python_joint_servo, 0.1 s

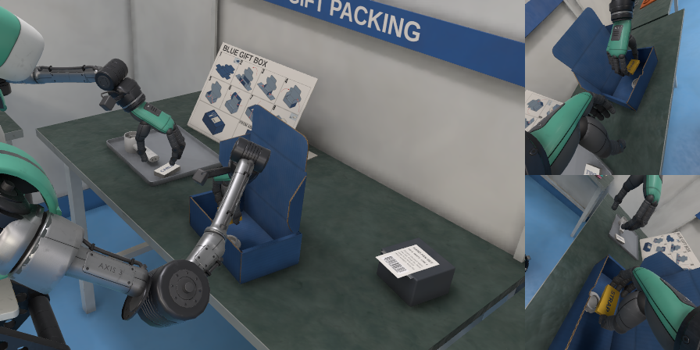R joints 58 20 -43 85 69 -80 -45, 542 -6 113, 13 -1 -99, 6 100 0, 54, tips 16 12 124, 21 81 125, 4 81 125, -12 76 122, -28 77 109. L joints 58 71 -49 126 73 -64 16, 456 193 170, 0 0 -100, -82 57 0, 52, tips 15 -13 124, 21 -80 125, 4 -80 125, -12 -81 122, -28 -83 110. Torso joints 250. Base. Camera 14 -935 817, 48 73 -49, 85 -52 6
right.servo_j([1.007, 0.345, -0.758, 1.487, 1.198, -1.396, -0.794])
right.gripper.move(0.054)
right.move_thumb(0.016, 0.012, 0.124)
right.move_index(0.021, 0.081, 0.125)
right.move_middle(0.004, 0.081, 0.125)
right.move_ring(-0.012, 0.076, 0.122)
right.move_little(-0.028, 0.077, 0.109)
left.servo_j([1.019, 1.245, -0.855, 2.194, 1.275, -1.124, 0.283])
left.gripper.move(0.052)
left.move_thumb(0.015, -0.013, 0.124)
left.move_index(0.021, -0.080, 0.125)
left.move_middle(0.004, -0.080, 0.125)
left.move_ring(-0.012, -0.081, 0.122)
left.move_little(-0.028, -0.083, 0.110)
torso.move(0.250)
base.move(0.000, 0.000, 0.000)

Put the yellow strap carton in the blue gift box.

right.servo_j([0.933, 0.343, -0.781, 1.448, 1.164, -1.308, -0.854])
right.gripper.move(0.040)
right.move_thumb(0.017, 0.028, 0.122)
right.move_index(0.020, 0.071, 0.124)
right.move_middle(0.005, 0.075, 0.124)
right.move_little(-0.027, 0.077, 0.109)
left.servo_j([1.020, 1.244, -0.855, 2.191, 1.277, -1.126, 0.277])
left.move_thumb(0.016, -0.013, 0.124)
